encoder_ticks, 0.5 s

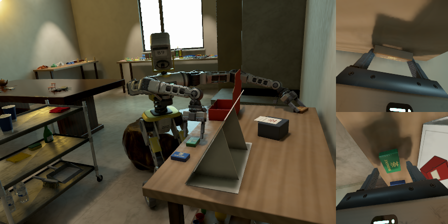R joints 103 1 -114 48 96 -82 93, 613 -78 43, 23 -25 -94, 73 68 0, 76. L joints 87 74 -102 46 114 -30 -18, 534 717 19, 72 27 -64, -35 94 0, 90. Torso joints 263. Base. Camera 1664 -579 537, -90 32 -30, 36 93 -8
3217,2057,748,2600,3135,1119,3105,76,3035,2894,888,2567,3349,1710,1840,90,263,0,0,2048

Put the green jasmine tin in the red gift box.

3197,2056,716,2604,3141,1158,3107,76,3043,2891,865,2565,3367,1717,1833,85,266,0,0,2048
